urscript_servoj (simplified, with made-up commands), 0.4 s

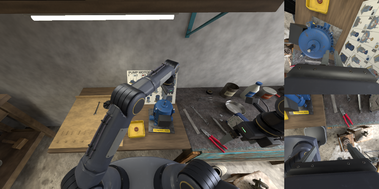R joints -28 -40 -24 115 -36 104 2, 173 -381 1172, 0 0 -100, 0 -100 0, 104. L joints -48 65 -15 43 -2 86 144, 504 -166 1077, 0 0 -100, 97 23 0, 16. Torso joints 562. Base. Camera 51 -5 1576, 69 -2 -73, -3 -100 0
right: servoj([-0.4925, -0.6985, -0.4112, 2.0016, -0.6287, 1.8105, 0.0268])
right: rq_move(14)
left: servoj([-0.8328, 1.1378, -0.2536, 0.7498, -0.0353, 1.4990, 2.5078])
left: rq_move(218)
set_torso([0.562])
set_base([0.000, 0.000, 0.0000])

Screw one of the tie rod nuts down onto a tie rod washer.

left: servoj([-0.8323, 1.1410, -0.2561, 0.7431, -0.0323, 1.5053, 2.5270])
left: rq_move(255)
